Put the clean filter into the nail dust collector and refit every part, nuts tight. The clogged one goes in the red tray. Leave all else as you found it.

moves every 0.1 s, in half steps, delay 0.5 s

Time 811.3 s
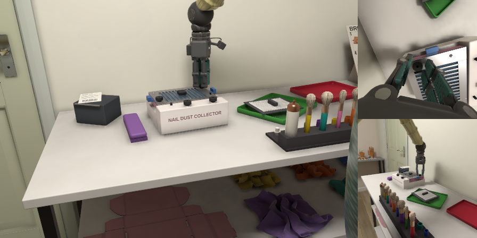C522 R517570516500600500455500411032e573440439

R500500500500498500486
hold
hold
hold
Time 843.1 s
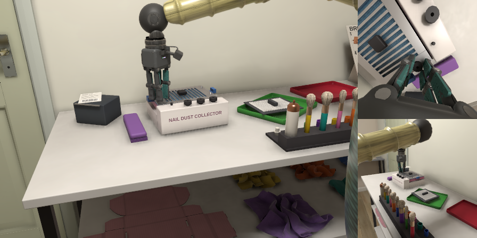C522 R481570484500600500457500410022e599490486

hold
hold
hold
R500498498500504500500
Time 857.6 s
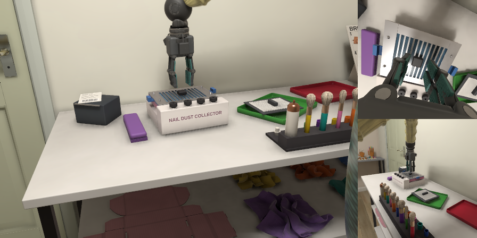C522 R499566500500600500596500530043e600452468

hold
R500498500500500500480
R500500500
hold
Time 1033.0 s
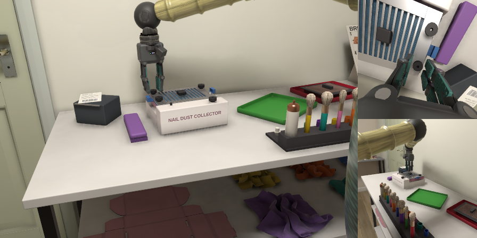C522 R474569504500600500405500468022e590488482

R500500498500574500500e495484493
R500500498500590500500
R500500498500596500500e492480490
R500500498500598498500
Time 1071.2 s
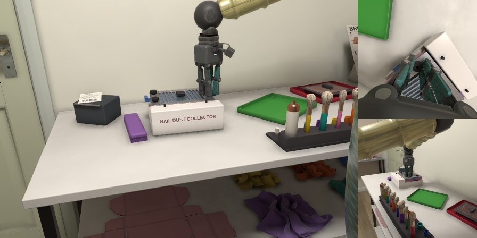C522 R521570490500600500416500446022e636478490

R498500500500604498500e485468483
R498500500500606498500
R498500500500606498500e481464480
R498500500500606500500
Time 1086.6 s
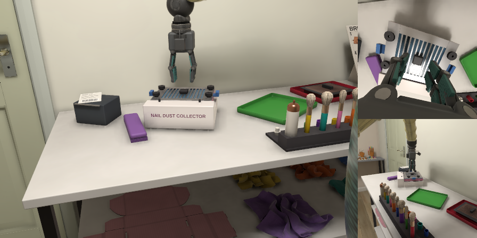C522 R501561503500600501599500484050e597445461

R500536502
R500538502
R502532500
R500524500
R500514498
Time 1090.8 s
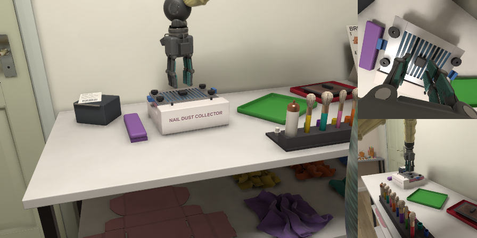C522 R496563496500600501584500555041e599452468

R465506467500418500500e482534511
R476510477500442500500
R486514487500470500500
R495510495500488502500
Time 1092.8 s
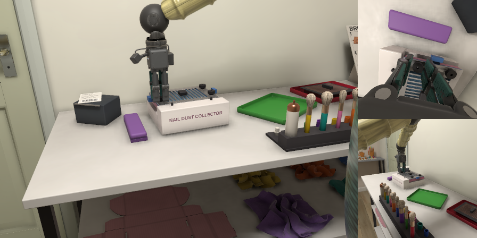C522 R481571483500600500477500597031e592468474

R500500500500530500500e497494495
R500500500500564500500
R500500500500586500500e484472477
R500500500500596500500
R500500498500600500500e479464468
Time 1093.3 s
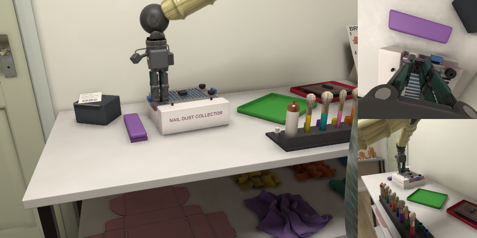C522 R481571483500600500480500598021e592468474

R500500498500602500500
R500500498500604500500e474466463
R500500498500604498500
R500500500500602498500
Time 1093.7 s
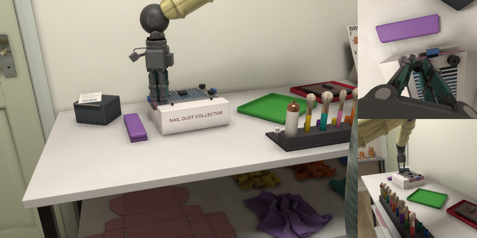C522 R481571483500600500536500593021e589462470

R500500498500602500500e469468456
R498500498500602500500
R500498500500600500500e464472449
R498498500500594498500e466478451
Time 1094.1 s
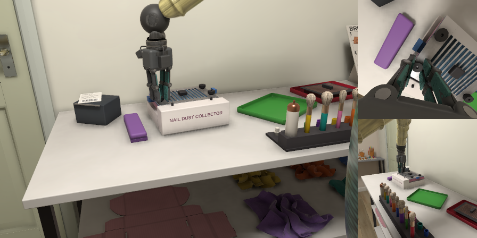C522 R481571483500600500592500540021e584454461

R498498500500586498500
R500498500502580500500
R500498498502572500500e474484461
R500498498500546500500
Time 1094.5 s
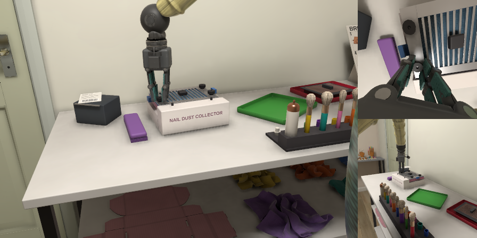C522 R481571483499600500594500465021e577448451

hold
R502498500500504500500
hold
hold
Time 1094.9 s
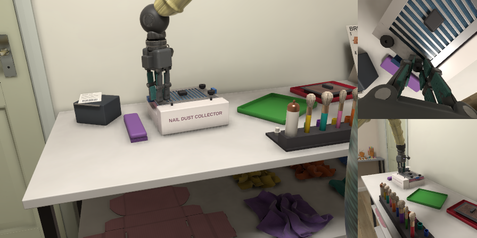C522 R481571483500600500555500417021e570444442

R502498500500504500500
R502498500500508498500
R502498500500512498500
R500498500500512500500
hold
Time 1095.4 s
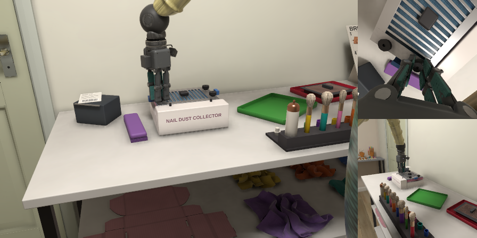C522 R481571483500600500552500415021e570444441

hold
hold
hold
hold
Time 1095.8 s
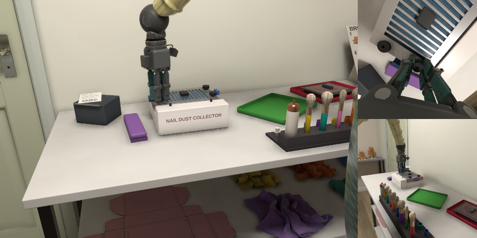C522 R481571483500600500547500412021e569444440

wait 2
R500496500500512500500
R500496500500522500500
R500496500502528500500
R500496500500528500500
R500496498500518500500
hold
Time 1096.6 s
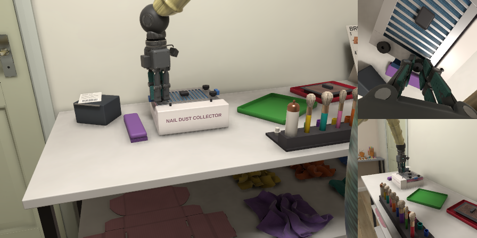C522 R481571483500600500544500410021e568443440

hold
hold
R500496500500506500500
R500496500500508500500
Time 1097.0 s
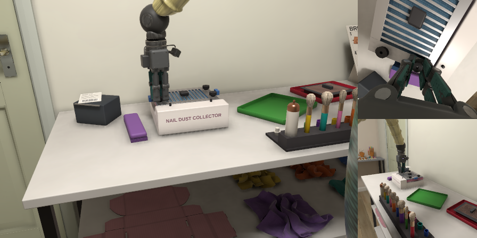C522 R481571483500600500529500404021e566443437

R500498498500510500500
R500496498500512500500
hold
hold
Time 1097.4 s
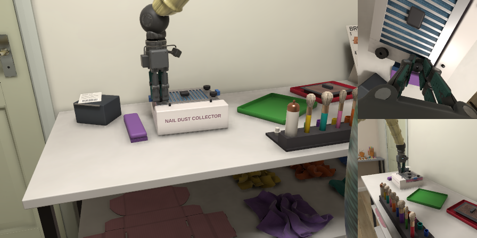C522 R481571483500600500526500404021e566443436

hold
R500498498500506500500
R500496498500510500500
R500496498500512500500
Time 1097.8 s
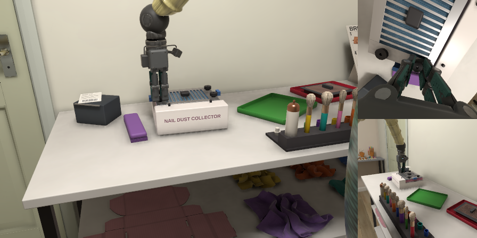C522 R481571483500600500522500402021e566442435

R500496498500512500500
R502496500500508500500
R502496500
hold
hold
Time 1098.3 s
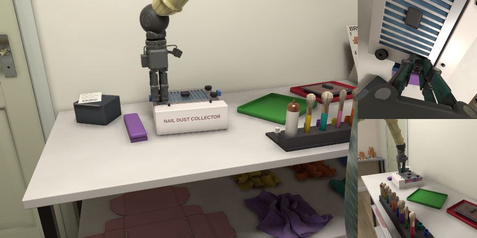C522 R481571483500600500518500402021e565442434

hold
R500496500500506500500e502500502
R500496500500508500500
R500496498500512500500
R500496498500512500500
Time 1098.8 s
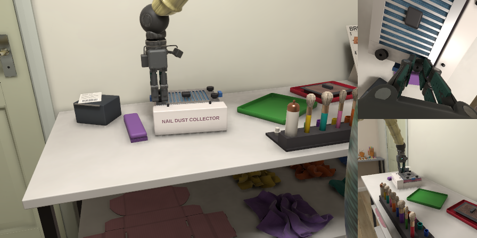C522 R481571483500600500514500401021e565442434

hold
hold
R500496500500512500500
R500496498500524500500
R501496496500528500500
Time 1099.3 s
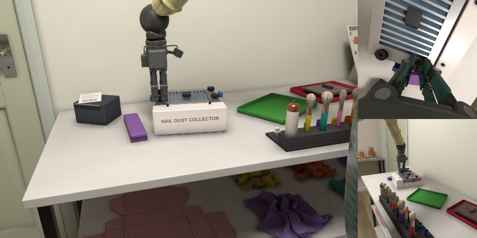C522 R481571483500600500508500400021e564442434

R500496498500526500500
R500496500500516500500
R500496500500506500500
hold
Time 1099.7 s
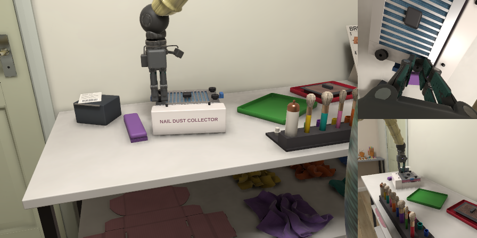C522 R481571483500600500502500400021e563442432

hold
R500500498
R500502498
R500504498
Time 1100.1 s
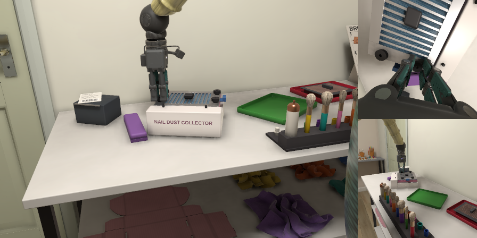C522 R481571483500600500488500401021e562442430

R500506498
R500506498500508500500
R500506498500514500500
R500506498500518500500e495502495
R500506498500518500500
R500506498500518500500e498502500
R500506498500516500500
R500506498500512500500
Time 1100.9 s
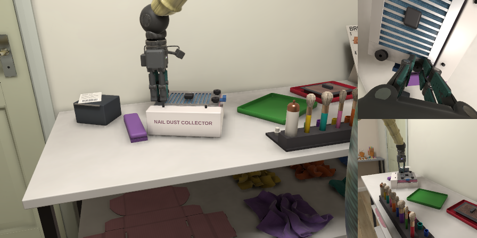C522 R481571483500600500486500401021e561442429

hold
hold
R500502498e501502504
R500500498500504500511
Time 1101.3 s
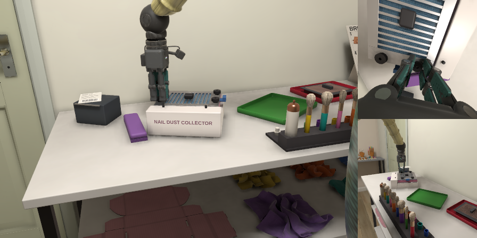C522 R481571483500600500476500403021e561442429

R500498498
hold
hold
R500500500
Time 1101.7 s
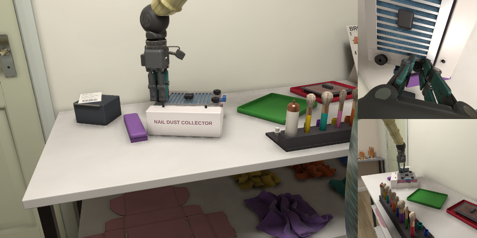C522 R481571483500600500474500403021e561442430

R500488500
R500476502500498500500
R501466508500482500500
R503466515500462500510
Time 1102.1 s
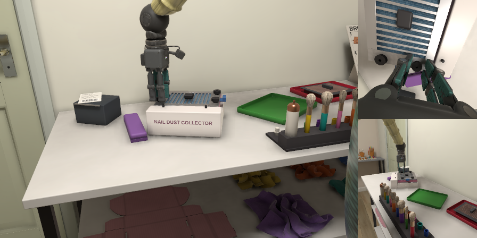C522 R481571483500600500473500404032e562442429

R505478527500438498500
R506492536500418498500e541516566
R507500540498410500500
R509500542498408500500
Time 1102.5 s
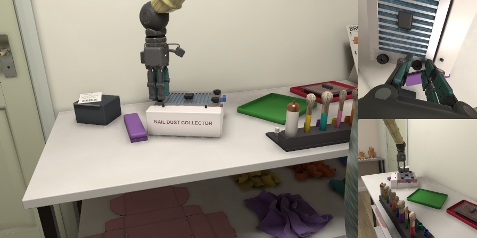C522 R481568483500600500475500403032e563440430

R507500538500406500500e541532566
R506500536500406500500e541534564
R507502540500408500500e538536562
R506506538500412500500e533538555
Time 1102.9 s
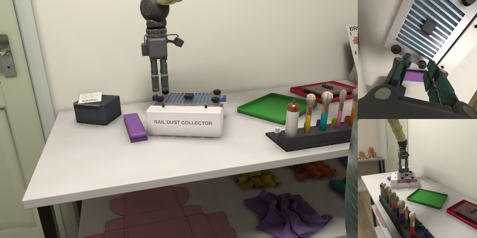C522 R482563489500600500526500404042e572442442

R504512525500436500500
R501514514500464500500
R501508504500484500500
R500502500
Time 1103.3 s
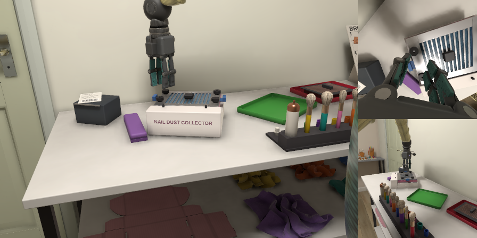C522 R484563498500600500583500445042e581450456

R500500500
hold
hold
hold
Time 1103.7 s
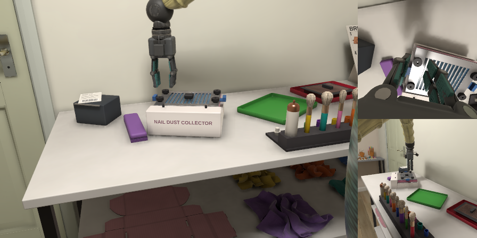C522 R485566503500600500599500483042e584455462

R500508500500500500489
R500518500
R500524500
R500522500
R502512500
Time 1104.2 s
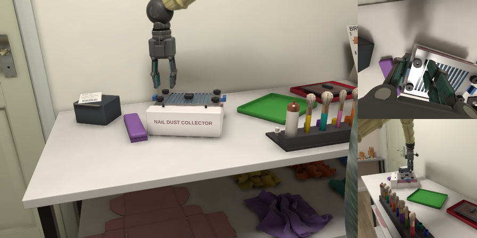C522 R485566504500600500599500483042e584455462

hold
hold
R500500498500498500485
hold
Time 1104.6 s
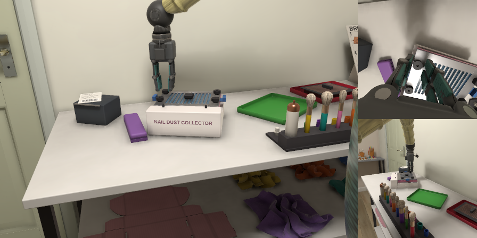C522 R485570504500600500599500484031e582457463

hold
R500498500
hold
R500498500500502500494
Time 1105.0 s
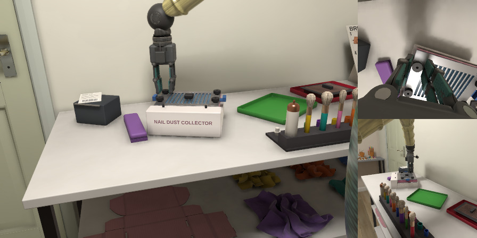C522 R485571504500600500599500484031e582457463

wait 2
R500500500
R500502500
hold
R500504500
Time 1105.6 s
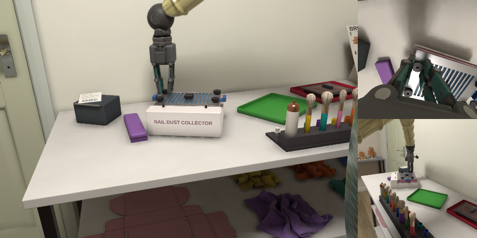C522 R485571504500600500599500484021e582457463

R500504500502506500500
R500504500502510500500
R500504500500514500500
R500504502500514500500e498502502
R500504500500514500500
R500504500500514500500
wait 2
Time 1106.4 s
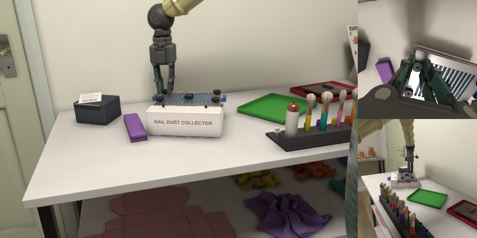C522 R485571504500600500598500481021e582456462

R500502500
R500500500500504500511
hold
hold
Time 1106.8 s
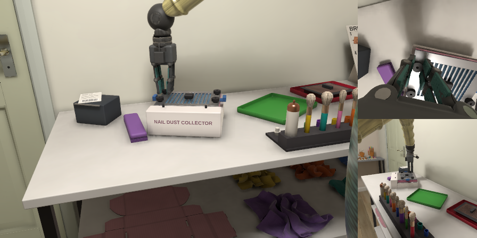C522 R485571504500600500596500473021e582456462

R498500498
R498498498
R498490500
R500476498
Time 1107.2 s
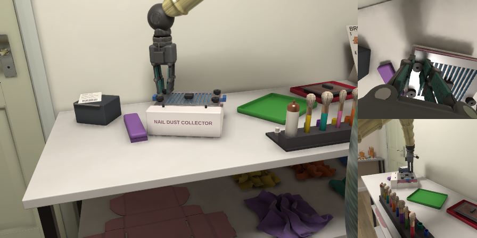C522 R485571504500600500596500472033e582456462

R507460493500498500500
R516448489500496500518
R532452479500494500500e540460491
R546466468500492500500e550456493
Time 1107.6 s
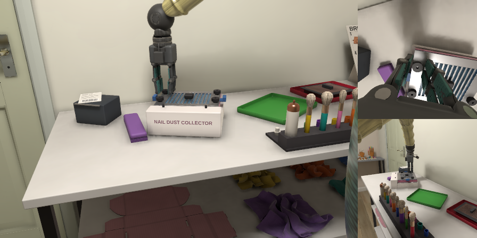C522 R485570504500600500596500471033e582456462

R560482458500490500500e554452491
R567494453500490500500e554454491
R558502460498490498500
R542506471498492498500
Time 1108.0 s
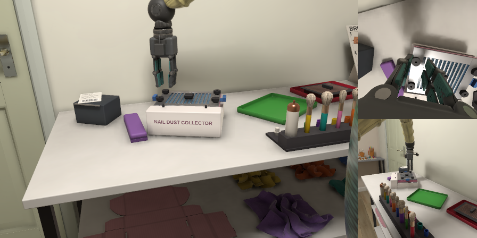C522 R487562502500600500596500473039e587449459

R523514484
R510518492
hold
hold
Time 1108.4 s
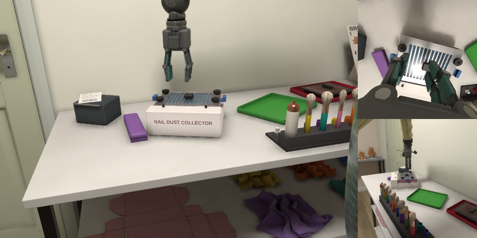C522 R500559493499600501598501480050e598439457

R500500500
hold
hold
hold
